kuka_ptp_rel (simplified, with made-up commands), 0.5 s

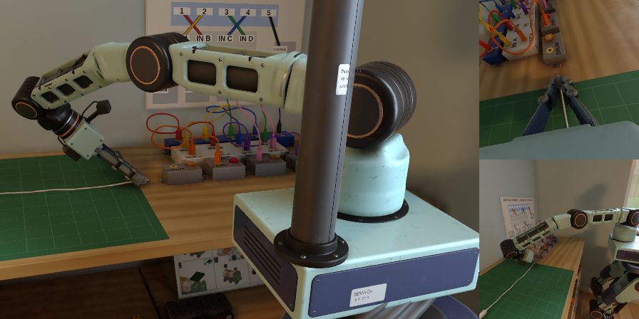R joints -37 83 -1 32 -36 94 -49, 595 208 23, 3 -73 -68, -100 -5 0, 12. Torso joints 350. Base. Camera -597 453 501, 87 -37 -34, -37 -93 6

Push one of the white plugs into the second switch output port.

PTP_REL {A1 2.26, A2 -7.89, A3 1.21, A4 7.59, A5 1.97, A6 -2.04, A7 0.50}
GRIP(6.7)
